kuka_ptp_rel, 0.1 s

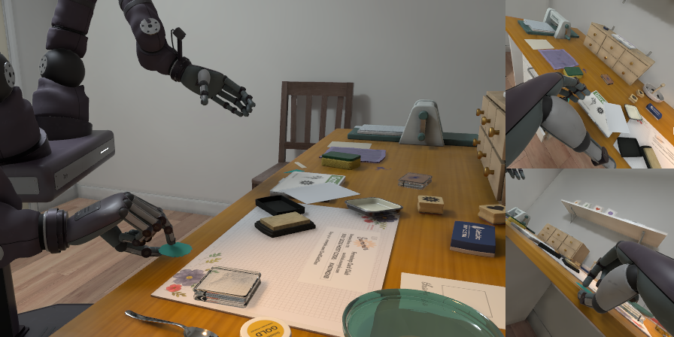R joints 82 41 18 136 -86 -71 -15, 440 -405 9, 75 24 -62, 59 19 79, 0, tips 16 31 140, 15 53 141, 7 35 79, -9 32 70, -22 32 63. L joints -43 17 -13 137 44 -33 34, 527 -1 195, 46 -71 -53, -78 -61 13, 114, tips 15 24 137, 21 -109 141, 4 -109 141, -13 -110 136, -28 -111 118. Torso joints 457. Camera 585 -1088 307, 0 97 -24, 100 0 -1

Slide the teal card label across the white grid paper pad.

R: PTP_REL {A1 0.03, A2 -0.78, A3 0.14, A4 0.52, A5 0.17, A6 -0.07, A7 0.24}
R: SET_thumb({thumb_x -0.8, thumb_y 2.2, thumb_z 0.2})
R: SET_index({index_x -1.0, index_y -2.6, index_z 0.0})
